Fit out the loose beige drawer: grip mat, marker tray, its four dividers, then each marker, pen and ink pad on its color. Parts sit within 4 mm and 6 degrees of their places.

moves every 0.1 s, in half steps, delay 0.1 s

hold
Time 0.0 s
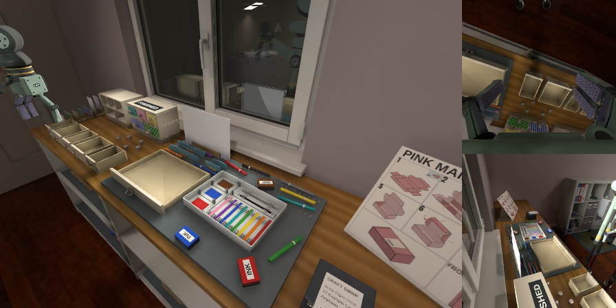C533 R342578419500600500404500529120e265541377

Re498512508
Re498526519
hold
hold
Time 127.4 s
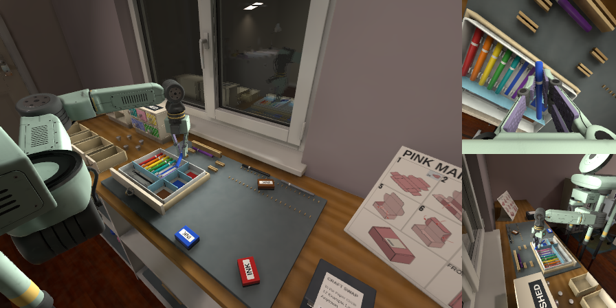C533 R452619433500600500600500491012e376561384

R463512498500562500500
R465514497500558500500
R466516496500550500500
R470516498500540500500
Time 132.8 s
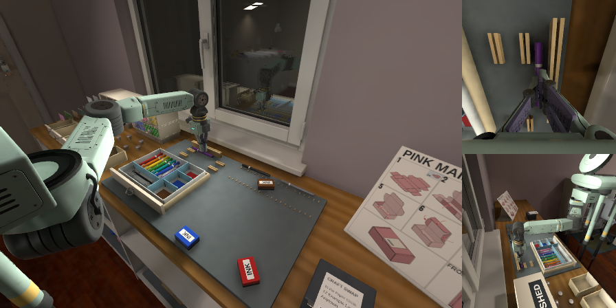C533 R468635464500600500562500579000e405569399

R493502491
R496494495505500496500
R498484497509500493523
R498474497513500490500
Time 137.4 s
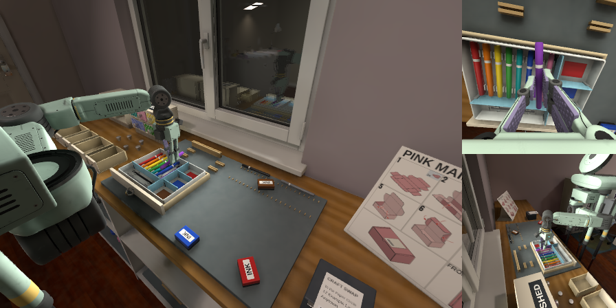C533 R443623425502600500585498447013e366565377

R494502492500508500500
hold
R501500502
hold
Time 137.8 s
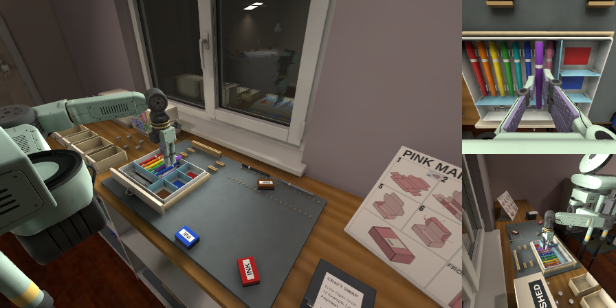C533 R441624422501600500579499438013e363565374

hold
R501522502500498503500
R501540502
R501544502
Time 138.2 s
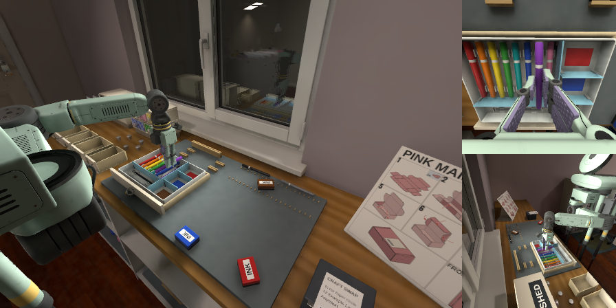C533 R441626422500600500579500439013e364565375

R500534500
R500522500
R500512500
hold
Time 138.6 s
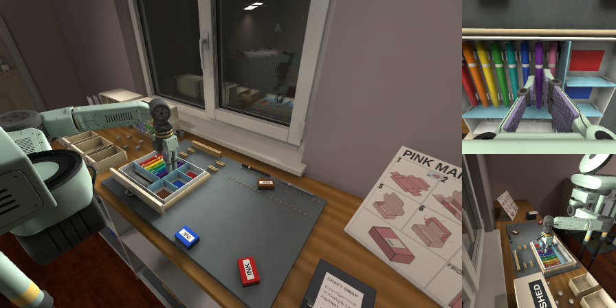C533 R441633423500600500579500439013e364569376

R500502500500500500510
R500500500500500500503
hold
hold
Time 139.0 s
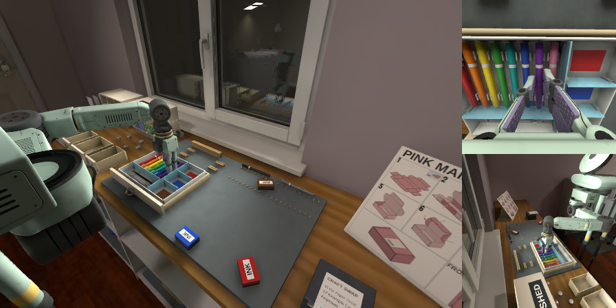C533 R441633423499600500579500439015e364569376

hold
hold
R500482500
R503462500
R517452502
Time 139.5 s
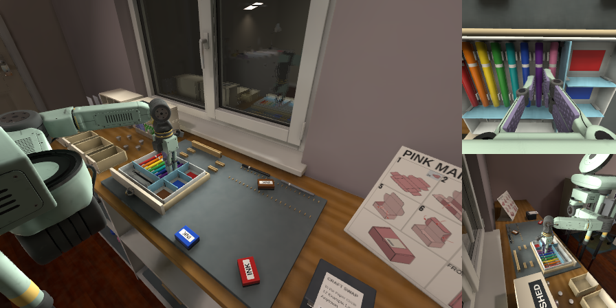C533 R441632423500600500579500439016e364568376

R539456505500506500503
R572466508496524498500
R596478509495544496500
R607490511494554495500
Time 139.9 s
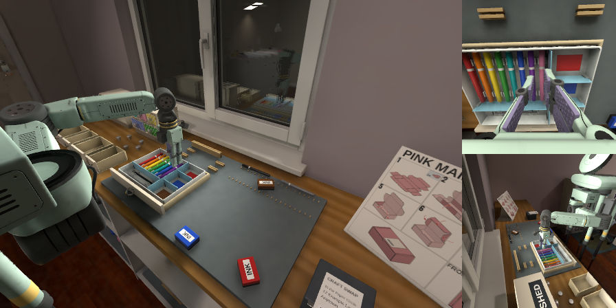C533 R449623423500600499575499434019e370564380

R611496510494556495500
R611502510494556495500
R610506511494556495500
R611508510494558495500
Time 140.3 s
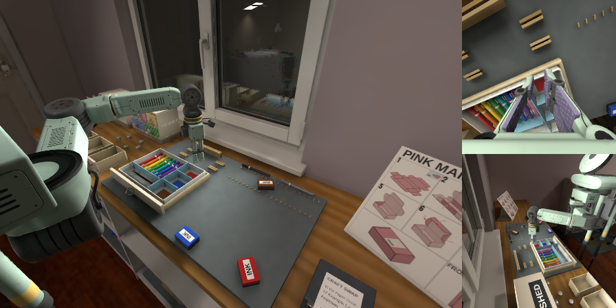C533 R472621426502600493543493410019e388566393

R610508511493556498500
R610510511493556498500
R608512512493556498500
R610512511494556499500
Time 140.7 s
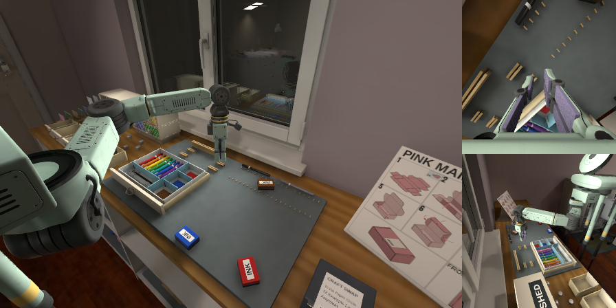C533 R495623428499599487503487401019e413569401

R607512511494556502500
R608512512494556502500
R605510512494554502500
R586508510496542501500
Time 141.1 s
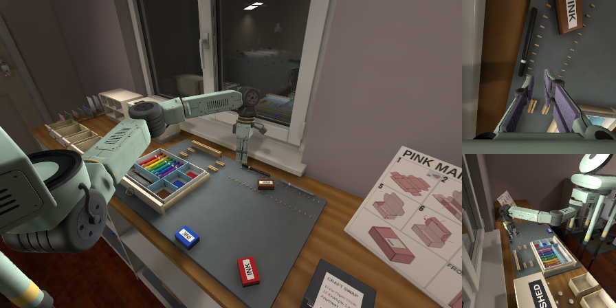C533 R518626430492598482463480409019e442572401

R562504508498528501500
R532502506500514500500
hold
R498500504
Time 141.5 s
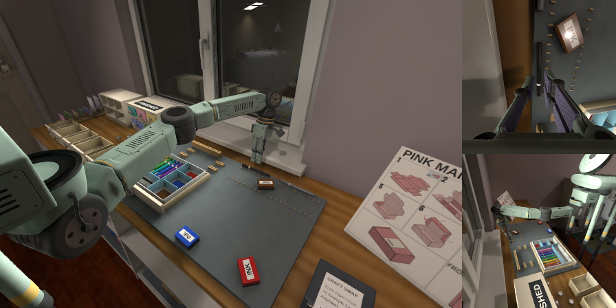C533 R532627431487597481444477421019e464573394

hold
R500502500
R495514496
R489528493503498500500
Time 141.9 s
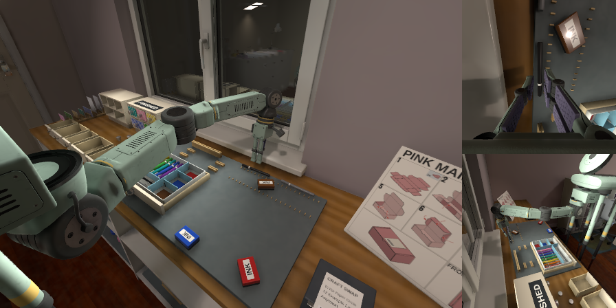C533 R532627432487597482444478420019e464573394

R490538490
R494540492500500500500
R495532494
R496524495
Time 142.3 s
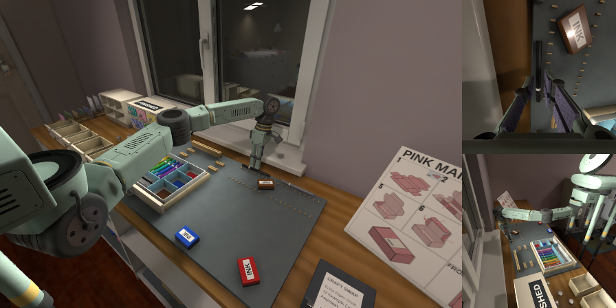C533 R530635430487598482444478420019e459577397

R499514498
R499508498
hold
hold
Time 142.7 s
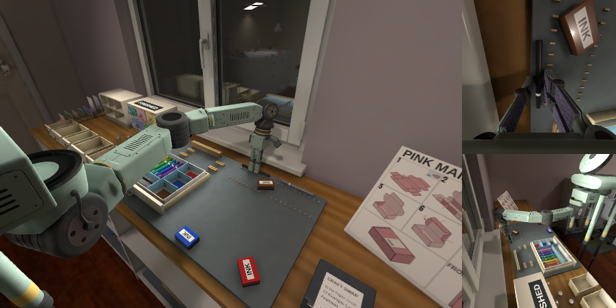C533 R530637430487598483444478420019e458577397

hold
R500502500500500500490
hold
hold
hold
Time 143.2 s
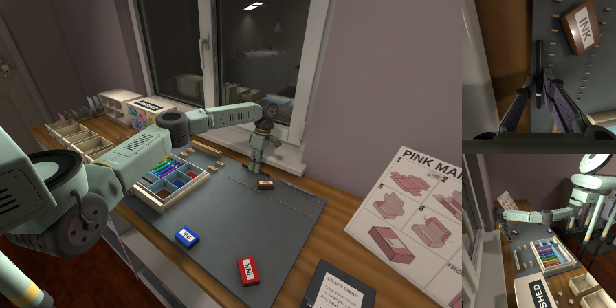C533 R530638430487598483444479420011e458578397

R500500500500500500496
hold
hold
hold
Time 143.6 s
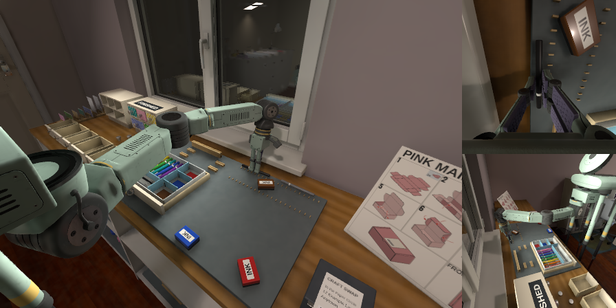C533 R530638429487598483444478420011e458578397

Re497508500
Re501520502
hold
R500498500
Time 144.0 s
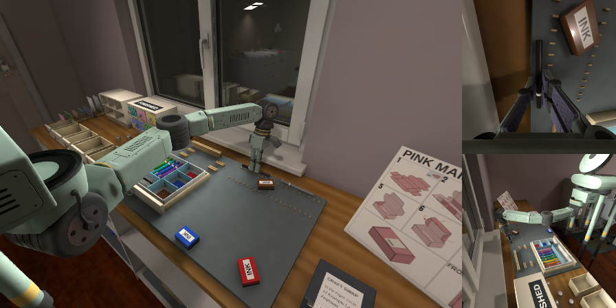C533 R530638430487598483444478420011e458579397

R499486498e501508502
R496474498
R482464496e479500509
R460454493500488500500e451494518
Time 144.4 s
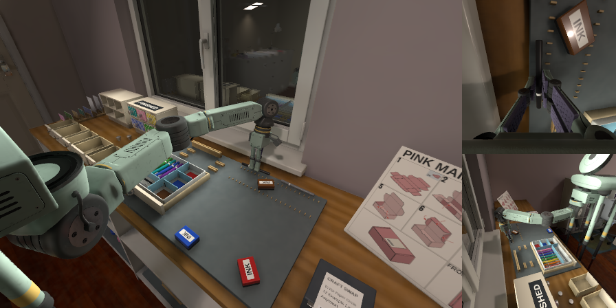C533 R529634429487598483444479420011e458581397

R433458489497460500500
R412464484496434501500
R398472483494420502500
R397476481494418502500
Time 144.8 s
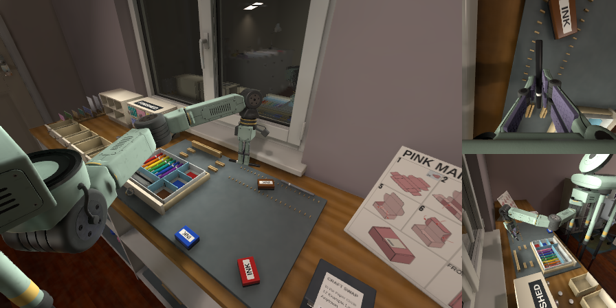C533 R511625426495598479480478405011e434581402

R397482481493416501500
R397484481494416499500
R397488481494416499500
R394490481494416499500
